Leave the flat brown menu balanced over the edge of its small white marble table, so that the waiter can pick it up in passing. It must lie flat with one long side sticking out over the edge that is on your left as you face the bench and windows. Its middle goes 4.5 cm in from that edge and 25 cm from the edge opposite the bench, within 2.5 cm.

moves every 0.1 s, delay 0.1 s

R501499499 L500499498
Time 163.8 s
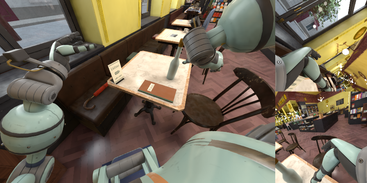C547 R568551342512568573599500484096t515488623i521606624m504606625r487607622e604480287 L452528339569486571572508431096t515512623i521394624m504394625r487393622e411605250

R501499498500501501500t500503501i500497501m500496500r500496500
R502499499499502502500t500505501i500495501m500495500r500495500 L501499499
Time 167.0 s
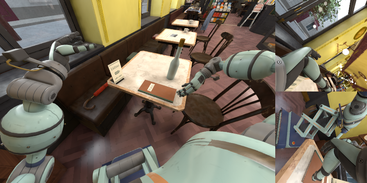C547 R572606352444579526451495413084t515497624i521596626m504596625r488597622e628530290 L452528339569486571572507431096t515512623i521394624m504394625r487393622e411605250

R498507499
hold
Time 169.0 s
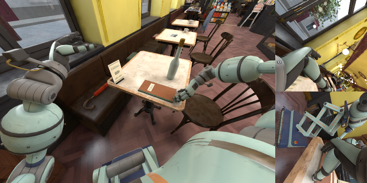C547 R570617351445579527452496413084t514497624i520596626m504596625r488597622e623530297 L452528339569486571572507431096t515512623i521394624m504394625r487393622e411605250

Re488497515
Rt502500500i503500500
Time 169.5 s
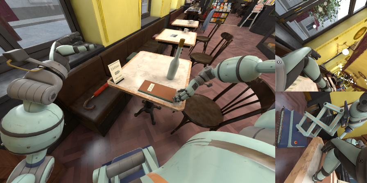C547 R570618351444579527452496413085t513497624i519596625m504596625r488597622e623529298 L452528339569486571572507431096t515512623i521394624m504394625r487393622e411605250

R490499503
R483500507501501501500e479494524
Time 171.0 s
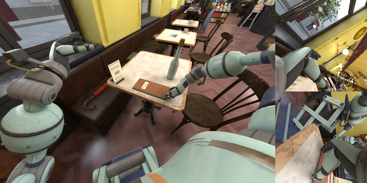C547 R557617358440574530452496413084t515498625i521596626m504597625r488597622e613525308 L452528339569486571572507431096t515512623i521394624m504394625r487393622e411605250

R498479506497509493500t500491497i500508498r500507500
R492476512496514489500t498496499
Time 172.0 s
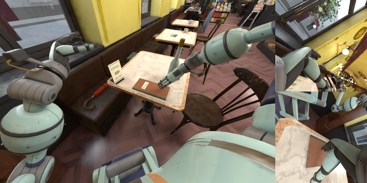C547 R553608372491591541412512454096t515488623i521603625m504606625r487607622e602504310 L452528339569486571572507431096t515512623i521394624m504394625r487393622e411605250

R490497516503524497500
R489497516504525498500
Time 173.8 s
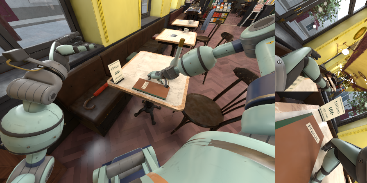C547 R537618392522586546412496548096t514487623i519603625m504606625r487607622e595519320 L452528339569486571572508431096t515512623i521394624m504394625r487393622e411605251

hold
Ri503504499
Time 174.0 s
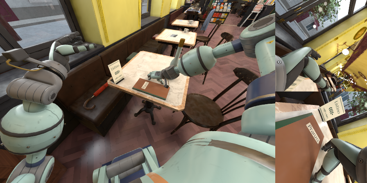C547 R537618392522586546412496548096t514487623i519604625m504606625r487607622e595519320 L452528339569486571572508431096t515512623i521394624m504394625r487393622e411605250

Rt503501501
R501502497i503501500
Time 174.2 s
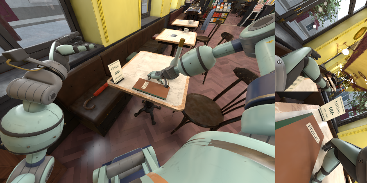C547 R537618392522586546412496548096t513487623i520607624m504606625r487607622e595518320 L452528339569486571572508431096t515512623i521394624m504394625r487393622e411605250

R499500494499500500500t503502501i503501500
R495498488496501501500
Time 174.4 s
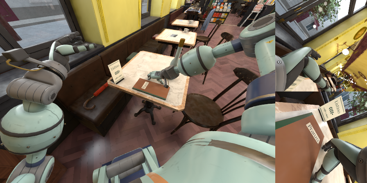C547 R537618392522586546413497548096t514487623i520607624m504606625r487607622e595518320 L452528339569486571572507431096t515512623i521394624m504394625r487393622e411605250

R492498481491500504500t504501500i503499500
R490499477487500506500
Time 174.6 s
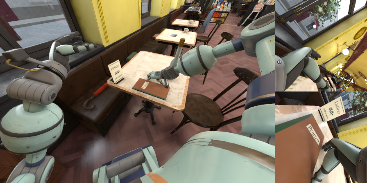C547 R536618390522587544413497549096t514488623i522608623m504606625r487607622e594517320 L452528339569486571572507431096t515512623i521394624m504394625r487393622e410605250

R491499477485500507500t503500500i501499500
R492500479486500507500
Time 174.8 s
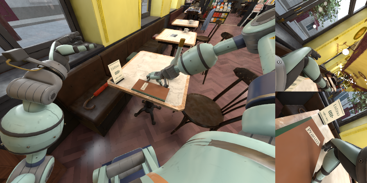C547 R533617386518591536413497549096t516489623i522605624m504606625r487607622e594514320 L452528339569486571572507431096t515512623i521394624m504394625r487393622e411605250

R493500482488500506500t501500500
R495501485490500505500i501504499
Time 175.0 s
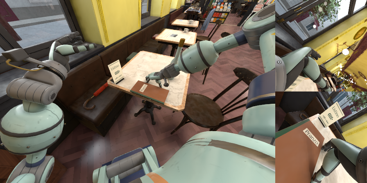C547 R531617381513595527413497549096t517488623i522603625m504606625r487607622e592512320 L452528339569486571572508431096t515512623i521394624m504394625r487393622e411605250

R496501489493500503500
R499501493496500501500
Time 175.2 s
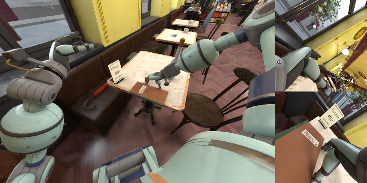C547 R529618378509598520413497550096t516488623i522604625m504606625r487607622e591510320 L452528339569486571572507431096t515512623i521394624m504394625r487393622e411605250

R500500496t501500500i500503499
R501500497499500500500t500501500
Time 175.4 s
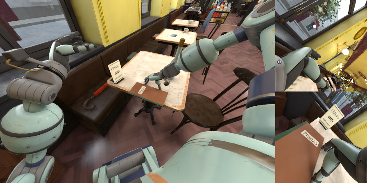C547 R529618377508598517413498550096t516488623i522606624m504606625r487607622e590510320 L452528339569486571572507431096t515512623i521394624m504394625r487393622e411605250

hold
Rt500502500
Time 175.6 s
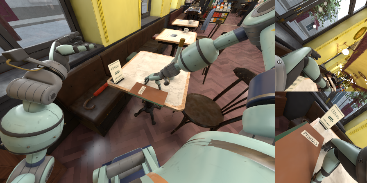C547 R529618376507598517413498550096t516488623i522608623m503607625r487607622e590509320 L452528339569486571572507431096t515512623i521394624m504394625r487393622e411605250

Ri500499500
Rt501503500
Rt501503501i499499500
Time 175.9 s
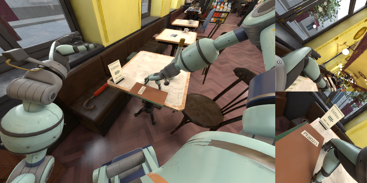C547 R529618376507598517413498550096t515489623i522608623m503607625r487607622e590509320 L452528339569486571572507431096t515512623i521394624m504394625r487393622e411605250

Rm501499500
Ri499499501
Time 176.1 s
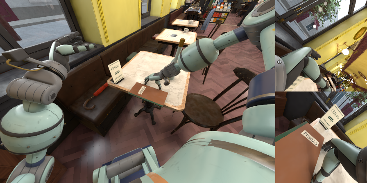C547 R529618376507598516413498550096t515490623i521607623m504607625r487607622e590509320 L452528339569486571572507431096t515512623i521394624m504394625r487393622e411605250

Ri500499501
Rt501502500m501499501
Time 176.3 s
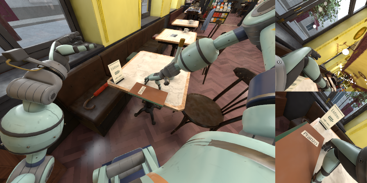C547 R529618376508598516413498550096t515490623i521607624m504607625r487607622e590509320 L452528339569486571572507431096t515512623i521394624m504394625r487393622e411605250

hold
Rt501502500
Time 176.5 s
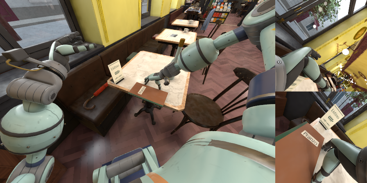C547 R529617376507598516413498550096t516490623i521606624m504607625r487607622e590509320 L452528339569486571572508431096t515512623i521394624m504394625r487393622e411605250

R501501499t500502501
hold
hold
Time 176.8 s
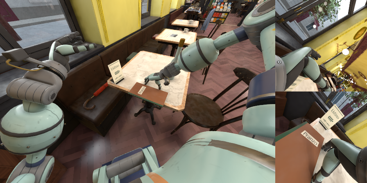C547 R529617376507598517413498550096t516491623i521606624m504606626r487607622e590509320 L452528339569486571572508431096t515512623i521394624m504394625r487393622e411605250

hold
hold
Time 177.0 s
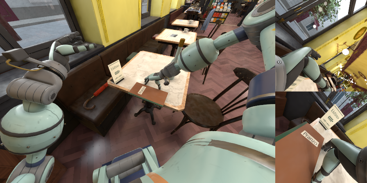C547 R528617376507598517413498550096t516491623i521605624m504606626r487607622e590509320 L452528339569486571572508431096t515512623i521394624m504394625r487393622e411605250

Rt500501500
hold
R502501500m500500499
R503499504
R505496507t500501500
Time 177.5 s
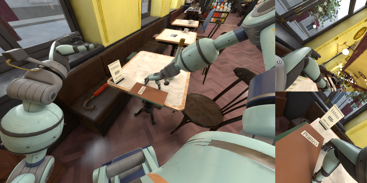C547 R529617376507598516413498550096t516491623i521605624m504606626r487607622e590509320 L452528339569486571572508431096t515512623i521394624m504394625r487393622e411605250

R506490507
R509483503t499497500
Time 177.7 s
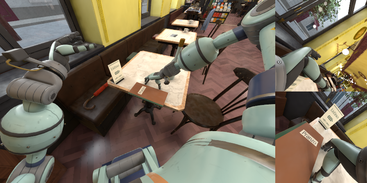C547 R529617378508598516413498550096t516492623i521605624m504606625r487607622e589508320 L452528339569486571572507431096t515512623i521394624m504394625r487393622e411605250

R513477495t499496500
R517473488
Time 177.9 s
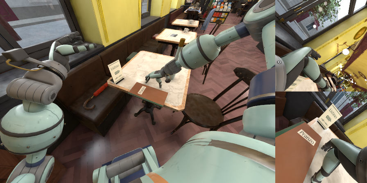C547 R531614379507598516413498550096t516491623i521605624m504606625r487607622e589506319 L452528339569486571572507431096t515512623i521394624m504394625r487393622e411604250

R521470484
R523469482
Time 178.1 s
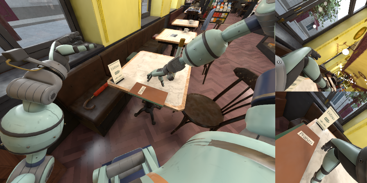C547 R534609377507598517413498549096t515488623i521605624m504606625r487607622e591501315 L453528339569486571572508431096t515512623i521394624m504394625r487393622e411604250

R521471483
R517477485
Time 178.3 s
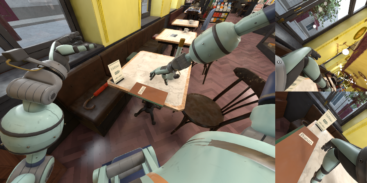C547 R538603373507598517413498549096t515488623i521605624m504606625r487607622e594495310 L452528339569486571572508431096t515512623i521394624m504394625r487393622e411604250

R512484489
R508490493
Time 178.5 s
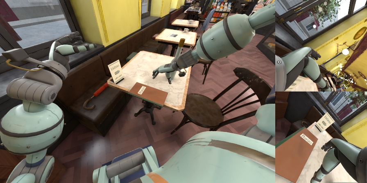C547 R542598371507598517413498549096t515488623i521605624m504606625r487607622e595490306 L452528339569486571572508431096t515512623i521394624m504394625r487393622e411605250

R505495496
hold
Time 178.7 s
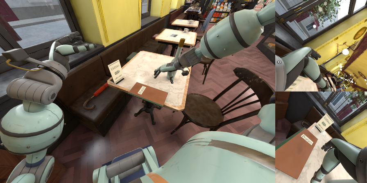C547 R543595369507598517413498549096t515488623i521605624m504606625r487607622e596488303 L452528339569486571572508431096t515512623i521394624m504394625r487393622e411605250

hold
hold
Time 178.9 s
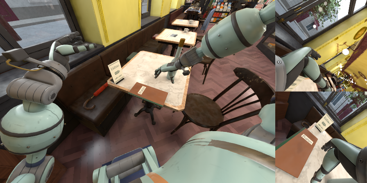C547 R544595369507598516413498549096t515488623i521605624m504606625r487607622e596487303 L452528339569486571572507431096t515512623i521394624m504394625r487393622e411605250

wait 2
R500500499
hold
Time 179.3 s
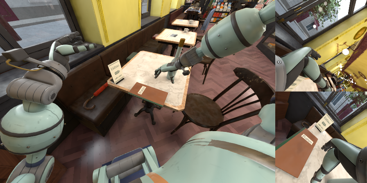C547 R544595369507598516413498549096t515488623i521605624m504606625r487607622e596487303 L452528339569486571572507431096t515512623i521394624m504394625r487393622e411604250

R501499499
hold
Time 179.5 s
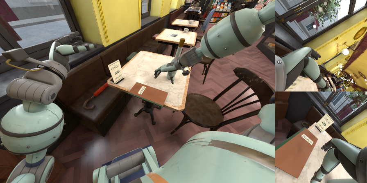C547 R543595369508598516413498549096t515488623i521605624m504606625r487607622e596488303 L452528339569486571572507431096t515512623i521394624m504394625r487393622e411605250

hold
hold
